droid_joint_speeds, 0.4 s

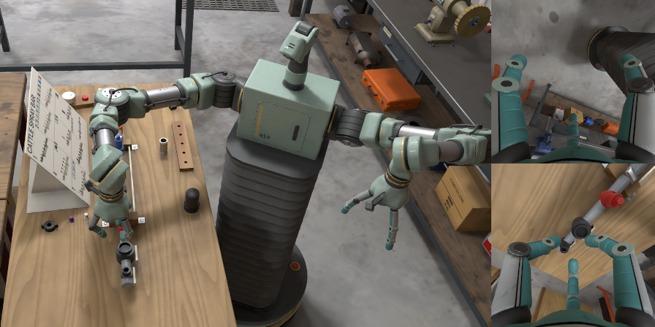R joints 98 45 -91 79 -125 118 44, 566 -328 1054, 0 0 -100, -65 76 0, 44, tips 0 -30 146, 26 15 147, -26 15 147. L joints 143 59 -115 111 -103 126 -85, 379 326 1215, 0 0 -100, 0 -100 0, 142, tips 0 82 147, 71 -41 147, -71 -41 147. Torso joints 398. Base. Camera 1268 119 2154, -70 -13 -70, -30 95 13

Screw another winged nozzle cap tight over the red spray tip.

[0.14, 0.18, -0.14, -0.06, 0.07, 0.00, -0.74, 0.69, 0.000, 0.000, 0.000, 0.000, 0.000, 0.000, 0.000, 0.000, 0.000, 0.00, 0.00, 0.00, 0.01, 0.00, 0.00, 0.01, 0.00, 0.000, 0.000, 0.000, 0.000, 0.000, 0.000, 0.000, 0.000, 0.000, 0.000, 0.000, 0.000, 0.000]
